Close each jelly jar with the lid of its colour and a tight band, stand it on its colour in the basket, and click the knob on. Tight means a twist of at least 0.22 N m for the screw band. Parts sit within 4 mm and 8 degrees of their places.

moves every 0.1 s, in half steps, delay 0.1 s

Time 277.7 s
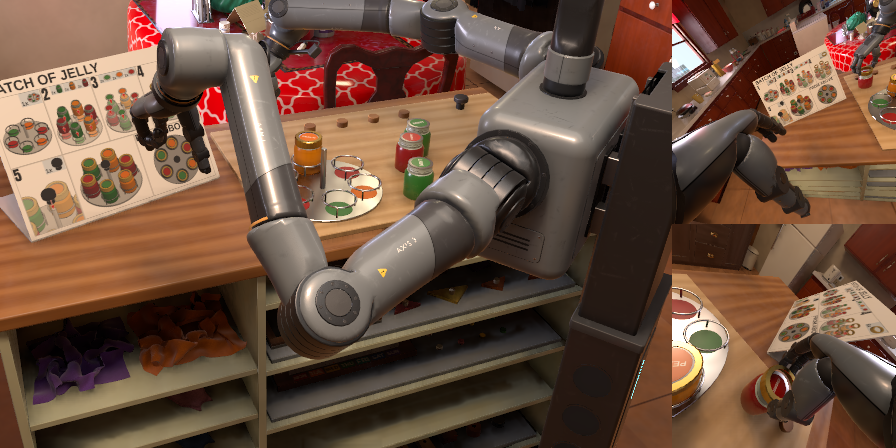C532 R465683655500600500421500438050t516515624i527582625m506581624r486543556e559620632 L450631513512598513576500435095t517509623i529398624m506397624r487460567e506639433

R500508500
hold
hold
R500498500
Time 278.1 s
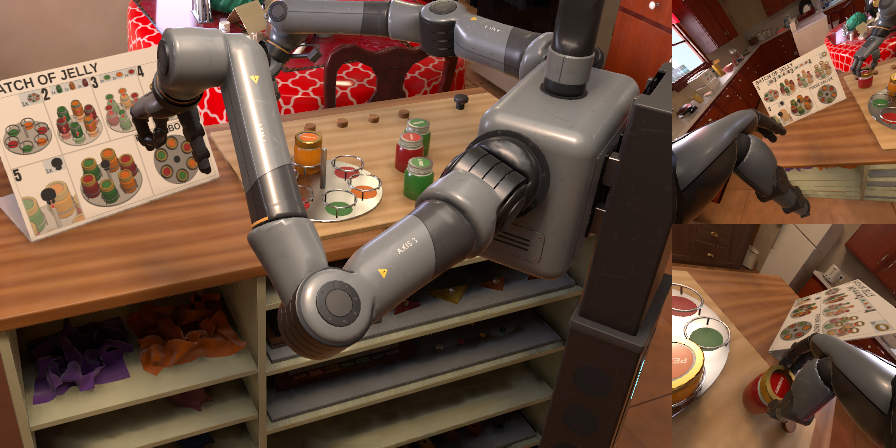C532 R465684655500600500421500438050t516515624i527582625m506581624r486543556e559621632 L450631513512598513576500435095t517509623i529398624m506397624r487460567e506639433

hold
hold
R500504500500514500500
R500508500500534500500
R502508499500556500500e549446537
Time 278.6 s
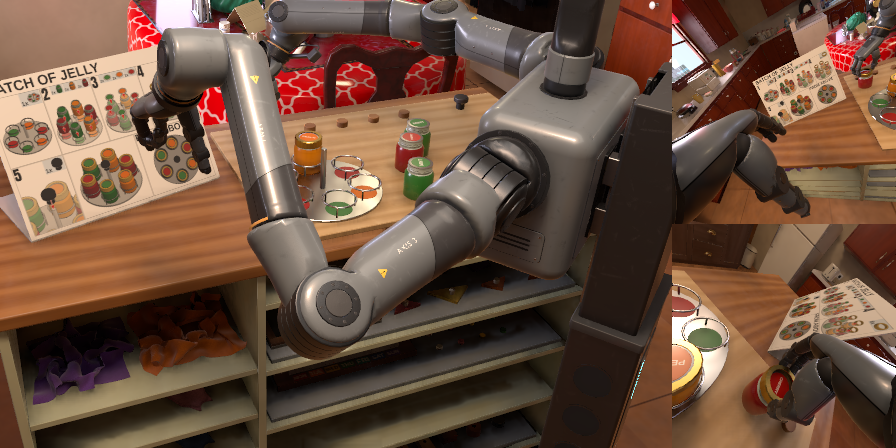C532 R465685655500600500417500445050t516515623i527582625m506581624r486543556e563618636 L450631513512598513576500435095t517509623i529398624m506397624r487460567e506639433

R501504497501574502500e542418520
R503502497499578503500
R502502495499572503500e487404460
R498504494498568501500
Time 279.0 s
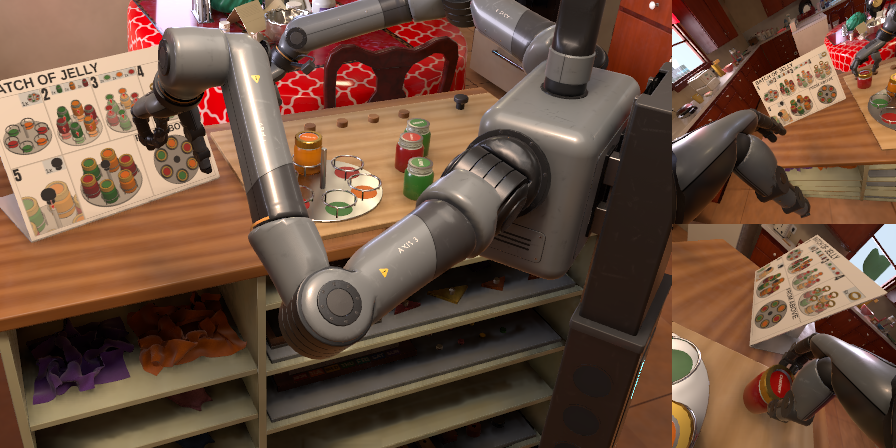C532 R465686654500600500400500495050t516515623i527582625m506581624r486543556e567599635 L450631513511598513576500435095t517509623i529398624m506397624r487460567e506639433

R498500501500560500500t505529493
R499498503502544499500e464460441
R500500500502534499500e498488490
R500500500500530500500e507498508
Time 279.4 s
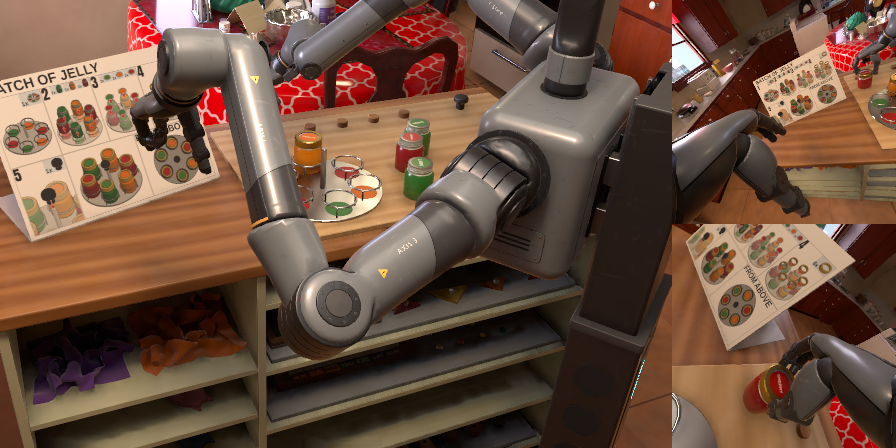C532 R465686654500600500406500534050t517515623i527582625m506581624r486543556e561589624 L450631512512598513576500435095t517509623i529398624m506397624r487460567e506639433

R501500502501530502500e500500500
R499500498501530502500
R499500496500528500500e497502499
R497500497498538501500e499512509
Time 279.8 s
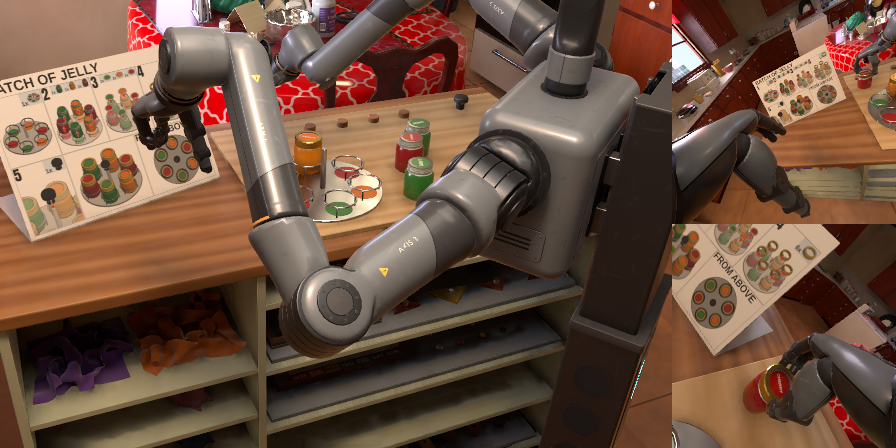C532 R466686654500600500415500552050t517515623i527582625m506581624r486543556e560589623 L450631513511598513576500435095t517509623i529398624m506397624r487460567e506639433

R496502500499568503500e494528511
R496502500501592502500e482550509
R497500499500604500500e469572503
R498500501500604500500e453578480
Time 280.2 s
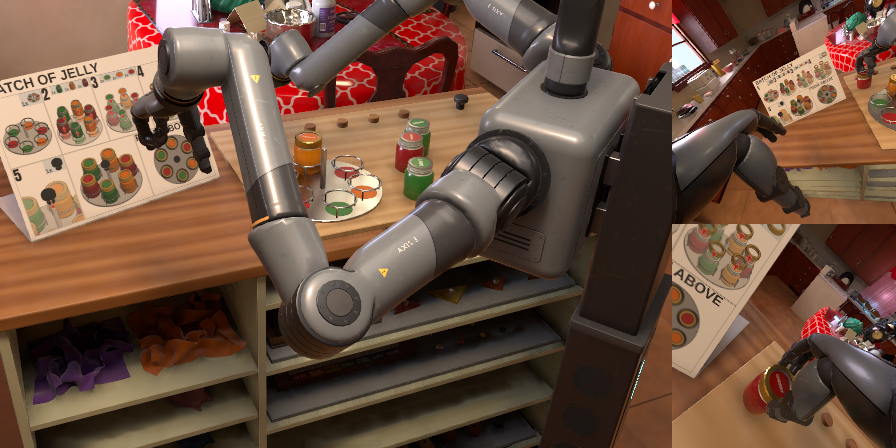C532 R465686654499600500457500590050t517515623i527582625m506581624r486543556e557599625 L451631513511598513576500435095t517509623i529398624m506397624r487460567e506639433

R498500501500592500500
R499500496500582500500
R500500496500560500500
R500500496500528500500
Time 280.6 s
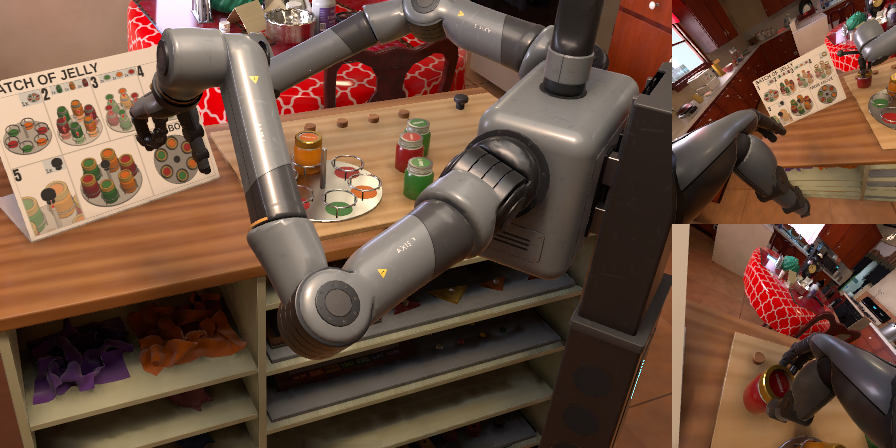C532 R464686654500600500522500598050t517515623i527582625m506580624r486543556e546614615 L450631513512598513576500435095t517509623i529398624m506397624r487460567e506639433

hold
hold
Rt502529494m500487498
R502484499500486500500 L506506515505502496500
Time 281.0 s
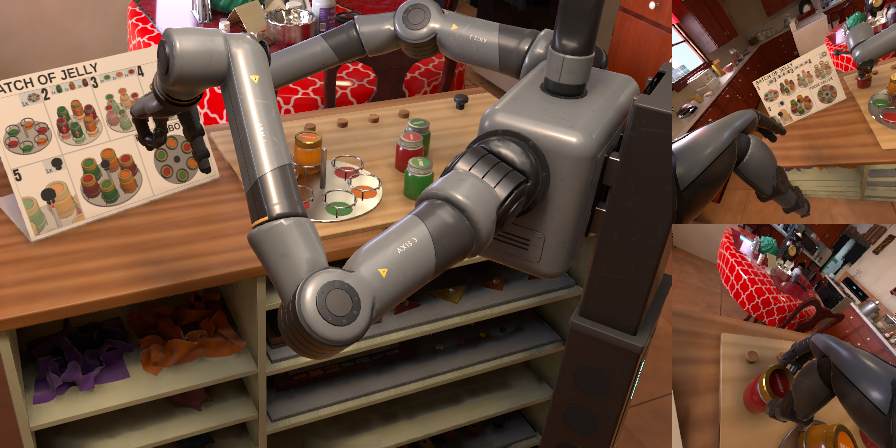C532 R465686654500600500529500596050t517515623i527582625m506580624r486543556e545615613 L450631513511598513576500435095t517509623i529398624m506397624r487460567e506639433

R504454499500460500500 L514514542515506488500
R507426497500440500500 L523518564522508481500
R523418487500428500500e579392555 L530522576522510479500
R534414476500420500500 L532526582522510479500
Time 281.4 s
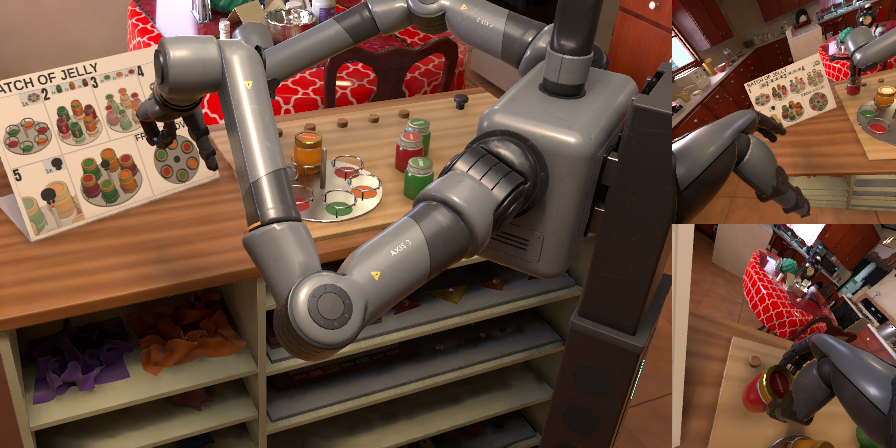C532 R465676653500600500496500600050t516515624i527582625m506580625r486543556e557596624 L454634524523594524573500431095t517509623i529398624m506397624r487460567e503644438

R548416462499408498500 L533528590524508478500
R564426449499398498500 L535532602525510475500
R581438438497390499500e648460556 L539536611526510473500
R590452433497388499500e644480545 L541536615528510472500
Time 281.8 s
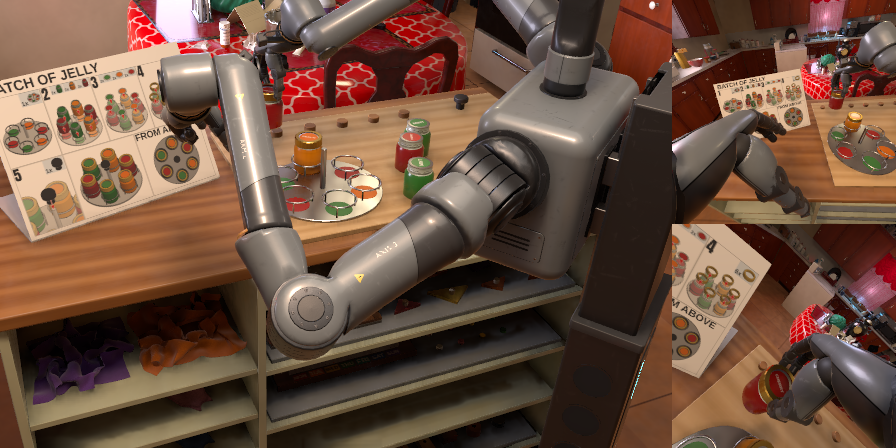C532 R475661645500600501439499579050t516515624i527582625m506580625r486543556e578584634 L460640542539585535568499427095t517509623i529398624m506397624r487460567e500650444

R588466434499394498500e624500533 L538534610526510473500
R579474437499402498500e599510522 L534534598522510474500
R568484443497408499500e574526520 L529532592520508475500
R554496456497412499500e546548525 L528532588518506476500
